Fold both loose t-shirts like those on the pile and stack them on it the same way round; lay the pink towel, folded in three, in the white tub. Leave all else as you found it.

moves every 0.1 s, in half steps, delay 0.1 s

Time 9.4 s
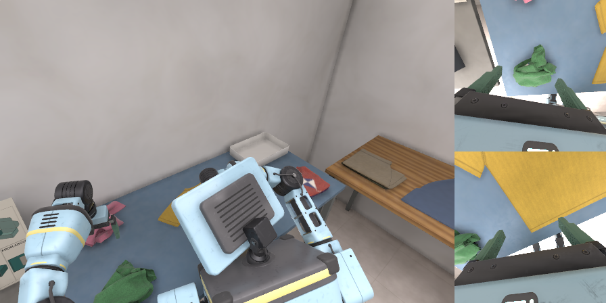C535 R486688399499600500594501535110e559650419 L397667362501600501593499536110e415629289

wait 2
L497500499502500499500
L495500496504498498500
L492500493505496497500
L488500490508494498500
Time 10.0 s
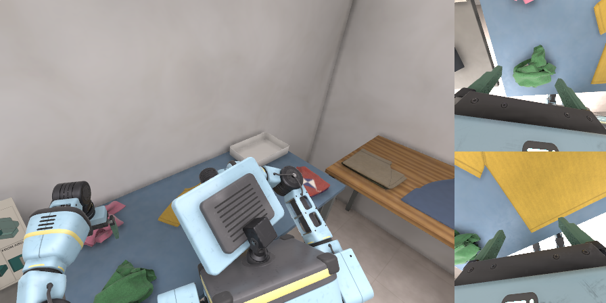C535 R486688399499600500594501535110e559650419 L396667362501600502593498536110e415630289

L484500490510494497500
L483502489512494494500
L480504488514492493500e491522471
L479506486514490493500
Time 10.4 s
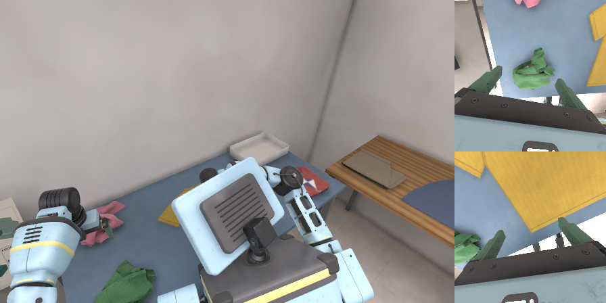C535 R486688399499600500594501535110e560650419 L392668359505599511591491540110e412634284

L479506486516490492500
L476510488520490490500
L477512490521490489500
L478514493521492489500
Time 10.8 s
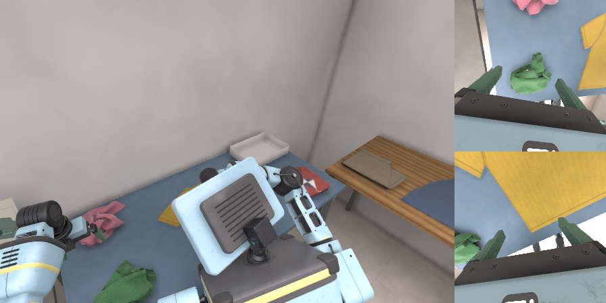C535 R486688399499600500594501535110e560650419 L387669357510596525587479545110e410641277

L479516499523492488500
L479518504524492485500
L483518511524494485500
L489518517524496485500e476562492
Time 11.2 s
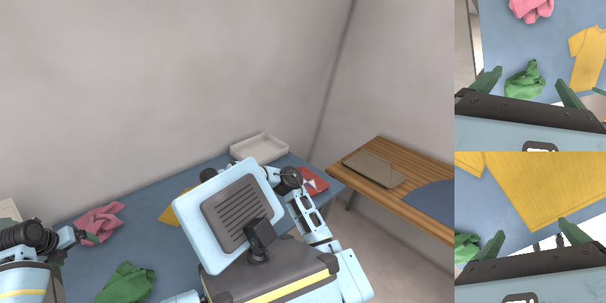C535 R486688399499600500594501535110e560650419 L383673357518589542581463545110e405653271

L493516526523498484500e473568500
L498516535523500484500e473568509
L502514544523500484500e473566518
L509508552524504485500e474562527
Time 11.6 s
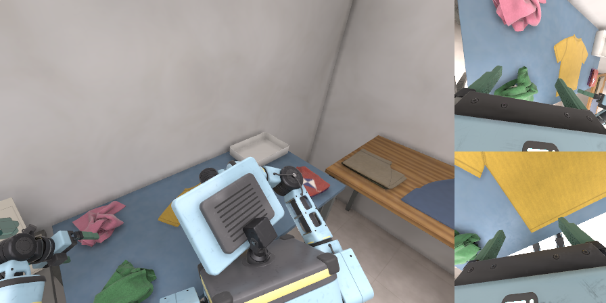C535 R486688399499600500594501535110e560650419 L382677363527577557575446538110e400667271

L515500560522506486500e473556539
L523494567520508487500e476550544
L532488571520508487500e477540548
L539482575520510490500e479538556
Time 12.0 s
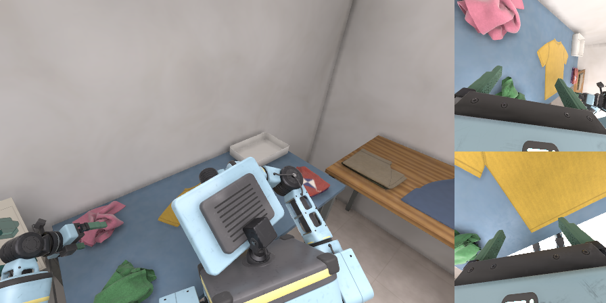C535 R486688399499600500594501535110e559650419 L386676376538564567570433524110e394680278

Re499498498 L547476577518512491500e480528566
L553482581508512489500e481518575
L561498588496514488500e484510591
L564524588482514491500e490500598
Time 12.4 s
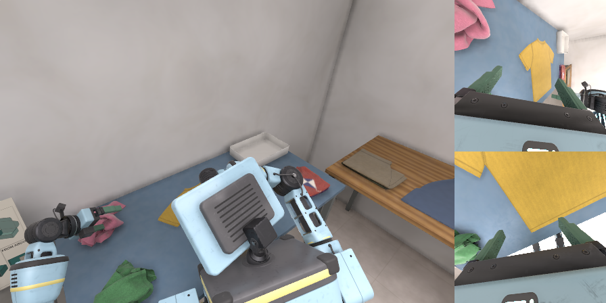C535 R486688399499600500594501535110e559650419 L396673393549555568566426512110e390686293

L562544580470510495500e496492601
L563552573464508501500e503488602
L563552564462508504500e510482598
L562548558461506511500e517470593
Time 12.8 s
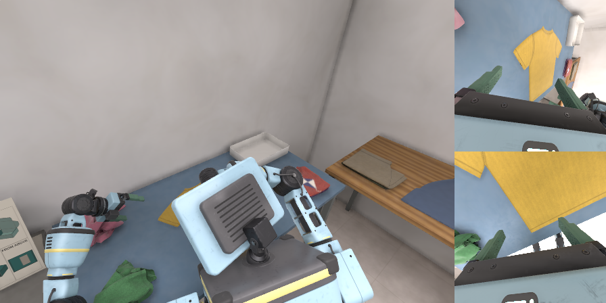C535 R486688399499600500594501535110e559650419 L410682411555567550566429524110e389685315

L555540550464502517500e522464586
L549532542465500520500e526462577
L543526536469498523500e530458570
L535522529471496526500e531460565
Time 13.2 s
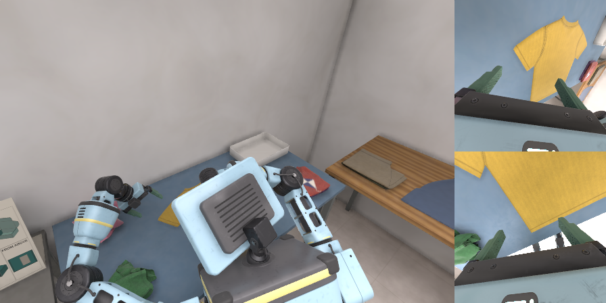C535 R486688399499600500594501535110e559650419 L421690421546584527574446540110e394678334

L531514525474496527500e537458558
L524510519478494527500e535458550
L515502517483494527500e534458539
L511500512484492526500e534458534
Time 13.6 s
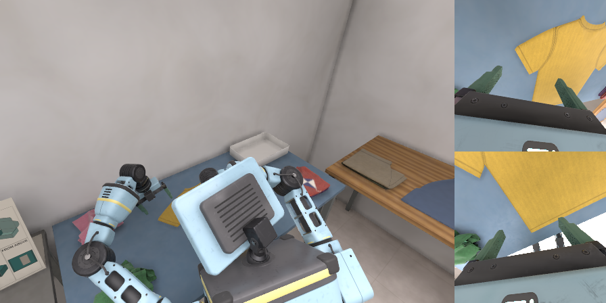C535 R486688399499600500594501535110e559650419 L428693426527596512581471551110e401669347

L509498509486492525500e532464531
L505494509489492522500e530470527
L504492507492494520500e525476523
L503494505493494517500e522480516
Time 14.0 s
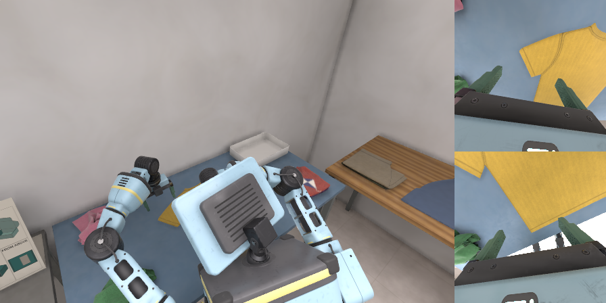C535 R486688399499600500594501535110e559650419 L429692428510599503581490558110e408661354

L502494504496494513500
L501496502497496508500
L498498501498498505500
hold
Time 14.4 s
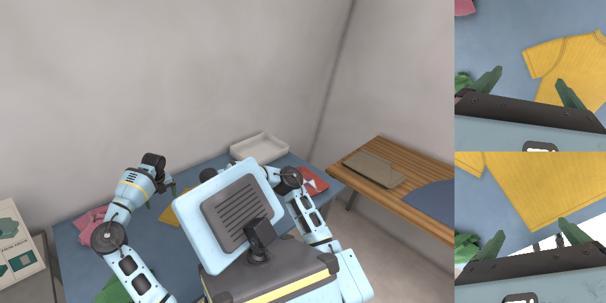C535 R486688399499600500594501535110e559650419 L430691429501600500579499561110e412657356

L500500500
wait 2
R502514490500496500490 L501512502500500500490
R506530481500490500480 L502526504500500500480
R506536477500488500500 L502532504
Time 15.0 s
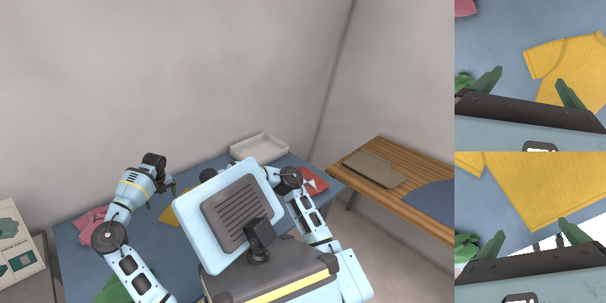C535 R486689398499600500593501536105e559650419 L430692429500600500579500561109e412658357

R504536478500488500489 L502530504500500500485e496510500
R504536478500490500500 L501530502e496508502
R506536477500490500490 L503532501499502498490e496510500
R506534477499488498500 L504532503
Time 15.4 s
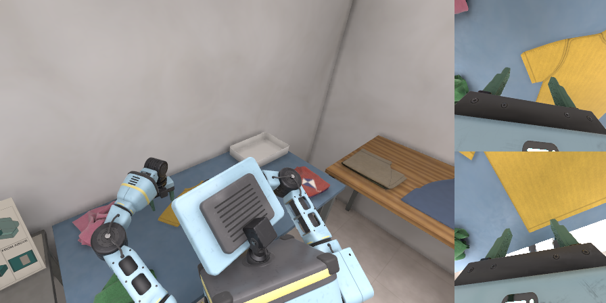C535 R487697393499600500590501544080e559654421 L430699430500600500579500561080e411660357

R506534477499488498490 L502532504500500500490
R506534477500488500500 L502530504
R506536477500490500491 L502530504500500500491
R506536477500490500500 L502530504
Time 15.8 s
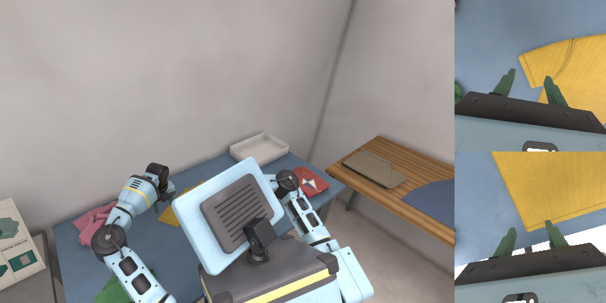C535 R489704388500600500586500552059e558657422 L430706430500600500579500561059e410663357

R505534479500488500490 L501532502500500500490
R504534478500488500500 L501532502
R504534478499490498500e494510501 L502530504
R504520487500494500500 L501518502
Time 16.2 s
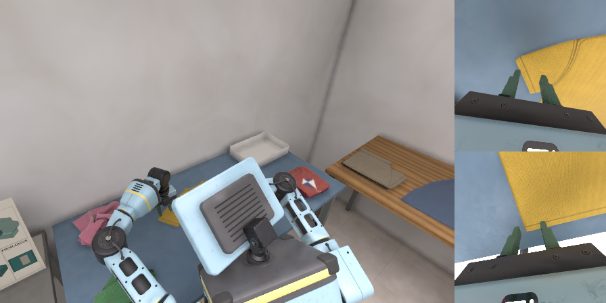C535 R490712383500600500581500559040e556661423 L431712431500600500579500561040e409666358

R503506496500498500500
hold
R500500500
R500502500 L500502500
R500516500 L500516500
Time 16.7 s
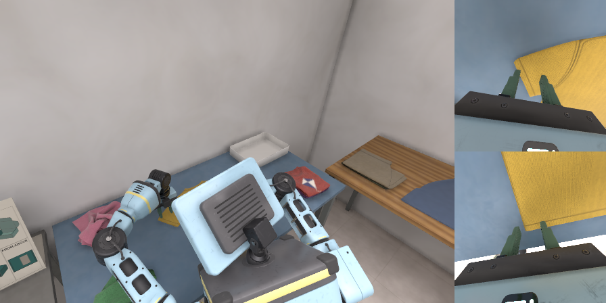C535 R490715382500600500579500561040e556661423 L431715431500600500579500561040e409668358

R500530500 L500530500e497506499
R500532500 L500532500
R501526502 L502524499
R500520500 L502522499
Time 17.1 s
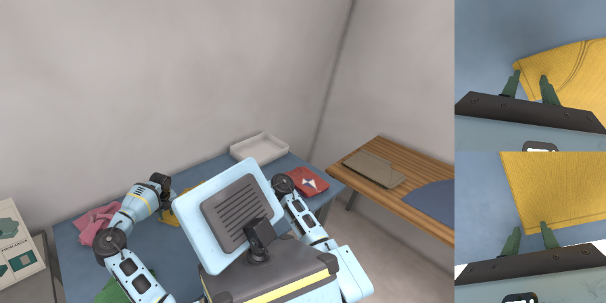C535 R490720382500600500579500561040e556664423 L431719431500600500579500561040e408669358

R500516500 L500516500
R500512500 L500512500
R501508502 L500516500
hold
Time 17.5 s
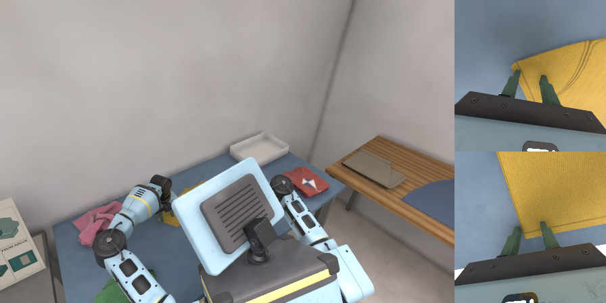C535 R491723382500600500579500561040e555665424 L431722431500600500579500561040e408670358

R500508500
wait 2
R504508503498500501494 L501512502499500498493
R505506504498500501489 L504508503499500498490
R505506504 L505506504
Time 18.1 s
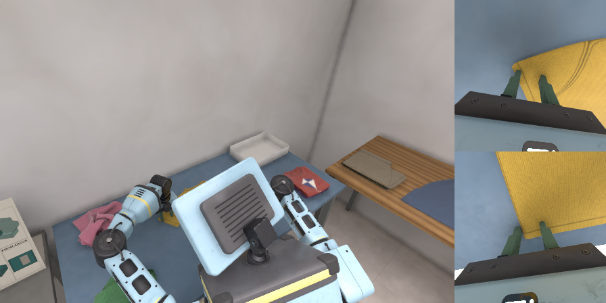C535 R491723382500600501579500561031e555665424 L431722432500600500579500561031e408670358

R504506503498500501492 L505506504500502500490
R505506504 L507506505500502500490
R505506504500500500496 L507506505500500500497
R507506505 L505506506
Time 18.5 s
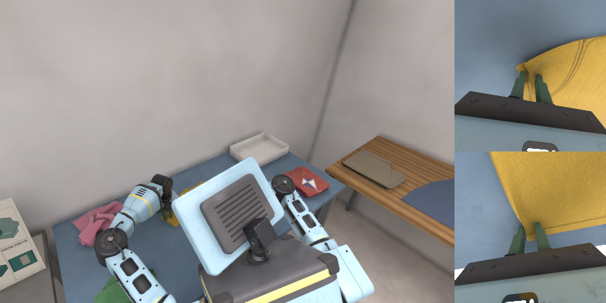C535 R492723383500600500579500561018e557666425 L432722432500600500580500561018e409670359

R507506505499500498494 L505506504500500500493
R507506505 L507506505
R505506504498500501494 L507506505500500500494
R505506506500500500494 L505506506500500500494
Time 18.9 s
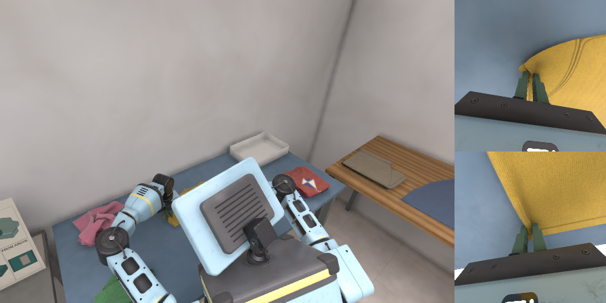C535 R493723383500600500579500561006e558666425 L433722433500600500579500561005e410670360

R507506505 L505506506
hold
hold
R502506504
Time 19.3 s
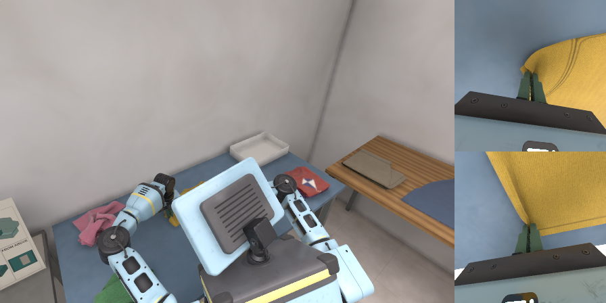C535 R494723384500600500579500561004e559666426 L434722434500600500579500561004e410670361

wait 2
R502500504496500502500 L504494503
R504492503496500505500 L505480504503500501500
R505486504495500507500 L508468507504500503500
R504482503495500507500 L511462508504500503500
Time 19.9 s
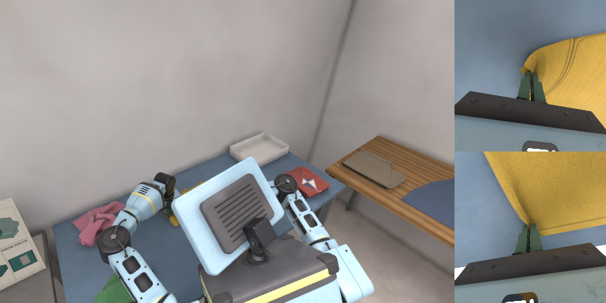C535 R494722385498600498579502561004e561666426 L435720434499600501579500561004e411669361

R506484503496500505500 L512462510504500503500e513474504
R507484505496500505500 L514462513505500504500
R508482507493500508500e532498510 L520458517506500503500
R511482508490500512500 L527452522507500505500
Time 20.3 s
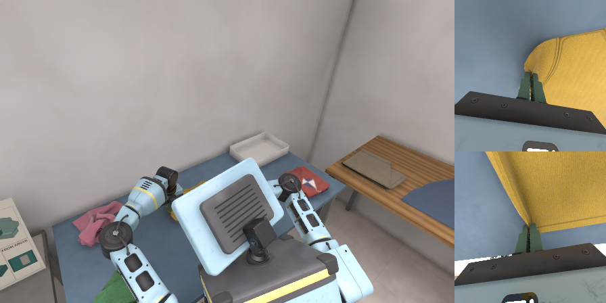C535 R495718385494600495579508561004e565667428 L437712436497600503579500561004e413665362

R514486511491500514500 L534454527507500505500
R515488512491500514500 L538462530507500505500
R514490511489500513500 L537472528507500505500
R514494509489500513500 L536478526507500505500
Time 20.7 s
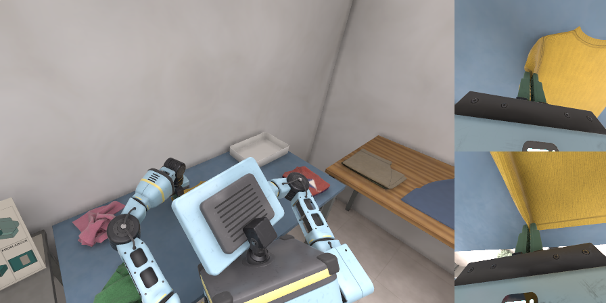C535 R498715388484598489578519560004e574668431 L444702442493599509579500561004e420660366

R512494510490500512500 L534484527507500505500
R512496510490500512500 L535486529507500505500
R512498510490500512500 L534490527506502503500
R511500508490500512500 L534494527505502506500
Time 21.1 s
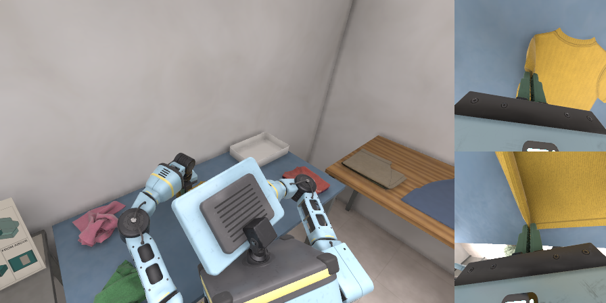C535 R501713390475595481575531558003e583673433 L452698447489598514579500561004e427658370

R511500508490500512500 L533500525506500508500
R514502509490500512500 L533504525506500508500e534494518
R514504509490500512500 L533510525505500509500e541494522
R511504508490500512500 L534512527505500509500
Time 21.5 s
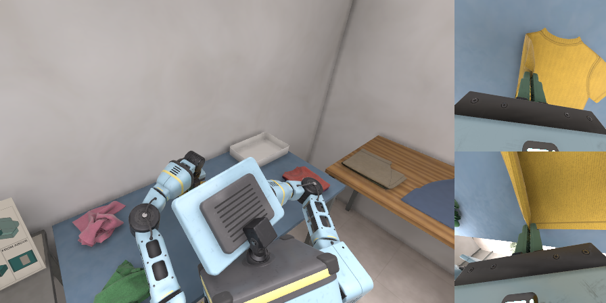C535 R503713392467591474572542555003e592678434 L459698453485597518580501561004e434657375

R511506508490500512500 L533516525505500509500
R511506508491500514500 L533518525505500509500
R512506510490500512500 L534526527506502511500
R512508510490500512500 L536534526504502512500
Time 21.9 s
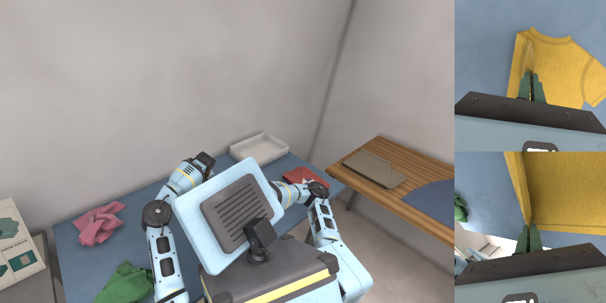C535 R506714393458585468568552552003e601684434 L467701459478595521579505561004e443658379

R511508508490500512500 L533540524504500512500
R511508508490500512500 L529542521504500512500
R507508505490500512500 L522536516503502510500
R506508503494500510500 L516532514502502508500
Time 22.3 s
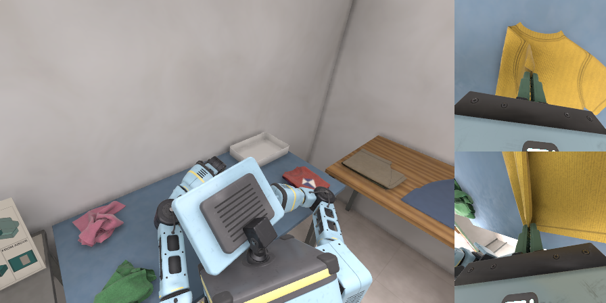C535 R508716395451579463563562548003e608691433 L474709464470592523579510561004e452662384

R505506504495500507500 L513526511501500506500
R504504503495500507500 L513526507499500507500
R504504503493500508500 L507522505499502507500e522506509
R503504501494500505500 L505518504499502507500
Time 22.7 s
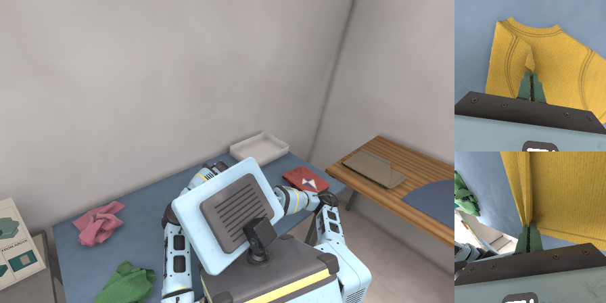C535 R509717396446574459558568545003e613695431 L477715466465591524578514560004e457666386

R501502502497500504500
L500504500501500502500
hold
hold
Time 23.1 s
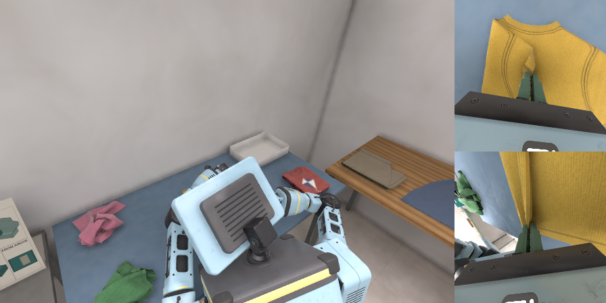C535 R510718397444571457556571543003e615697430 L477718467462589524578517560004e459666387

L500500500
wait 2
R504500503 L504500503
R507502505500500500508 L507502505500500500511
R507500505 L510502506501500497500
R506498503498500501513 L508500507503500494523
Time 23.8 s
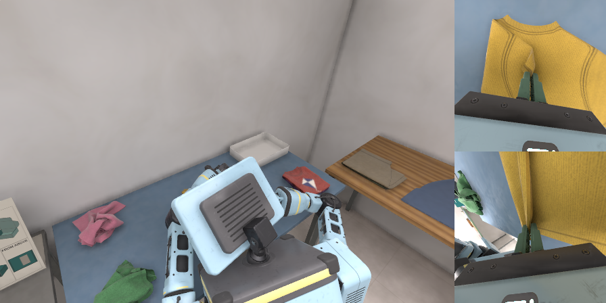C535 R511718397444571457556570543011e616697430 L478718467462589524578517560007e460667387

R504496503 L507500505505500493500
R504496503500500500500 L507500505505500493503
R507496505503500496500 L511498508505500493500
R511496508504500495500 L514498511508500494500
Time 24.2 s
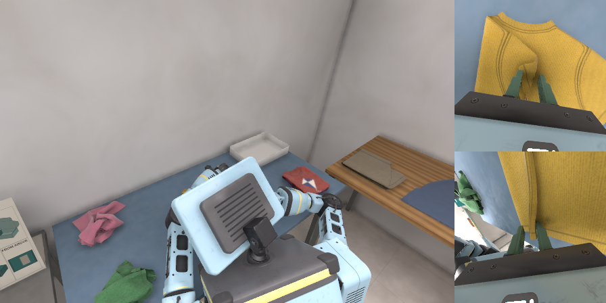C535 R512717398444571457556571543024e617697430 L480718469466590527579511560032e459667387

R515496512505500493500 L518500513508500494500
R519496515505500493504 L519500515508500494504
R520496517503500494500 L516498514508500494500
R523494518505500493506 L514496509505500493500
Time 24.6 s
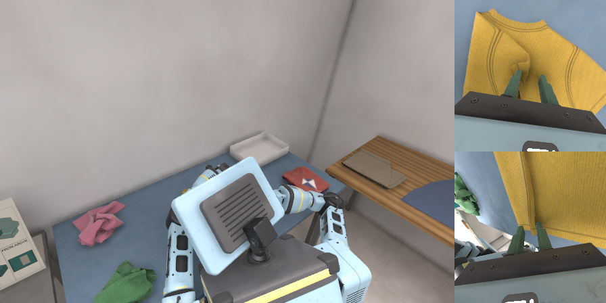C535 R515717400447575459559567545026e619694429 L483718471471590532579504561036e460668387

R522486520510500488500 L505486502501500493500
R522474525515500481503 L499474494495500496503
R521464527518500477500e484444508 L496458488493500495500
R524456528518500477505 L496450484493500495500e497472490
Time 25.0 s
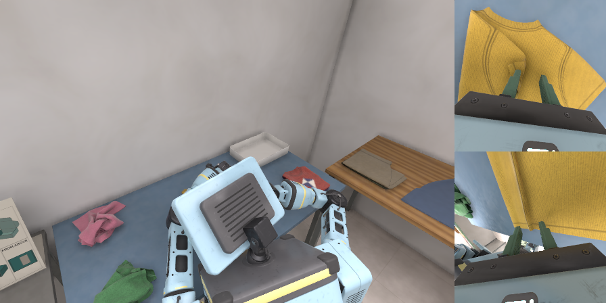C535 R520713405454582465565558550035e619689430 L485715472475591533579500561039e460667387

R527454531518500477500 L493450479493500495500e493468490
R531458534516500478500 L493452474493502495500
R539468536512504480500 L495462469490506494500
R550476539510510484500 L495470460490510494500
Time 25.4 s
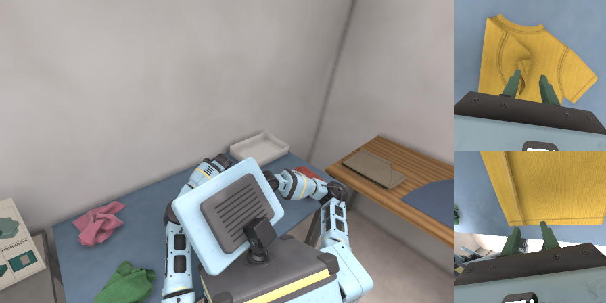C535 R525704411468592476573540556040e616678430 L484704467479594528580500560039e458661385

R560478546508514485500 L494474445490512494500
R569480550508514485500 L490474433488512495500
R572480553510512484500 L490474424488512495500e438476467
R574480556510512484500 L493476418488512495500e438476463
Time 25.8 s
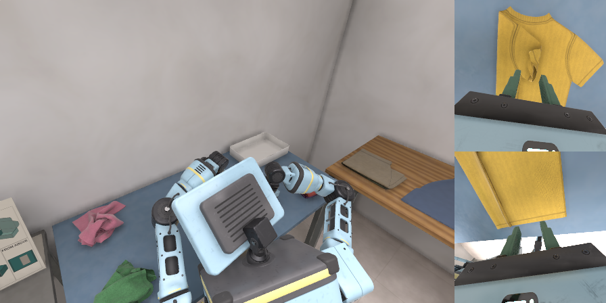C535 R538699421478596484582527551040e622674427 L482698456485596522585501553039e448656381

R574482556508512485500 L495480412487512493500e439480462
R572486553508512485500 L499480411487512493500
R564488546510514484500 L502484413488512495500
R554490539510514484500e514486488 L509486418488514495500
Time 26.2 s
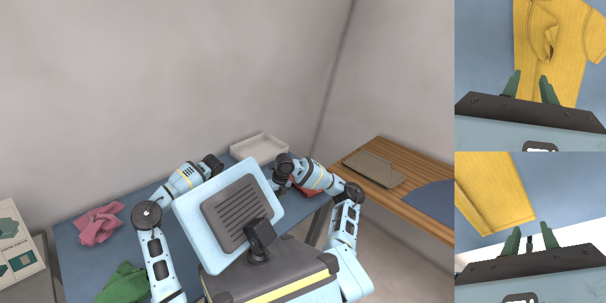C535 R554695433488599492588515545040e630673423 L481693438491598516589501545039e435652373

R538492530508512485500e506476490 L517490428487514493500
R524494519508512485500e499474494 L522496439487512493500
R506498515506508490500e495480498 L530500446491506496500
R491502518 L537502454495502498500
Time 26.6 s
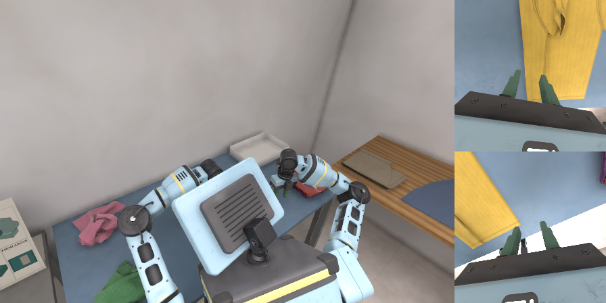C535 R563693440499600499593502536040e632669421 L484691422497600509593500536039e428651368

R480506526 L544506459495500498500
R471506535 L546510463495500498500
R461506547 L549510463496500497500e522488507
R457508552 L551510464496500497500
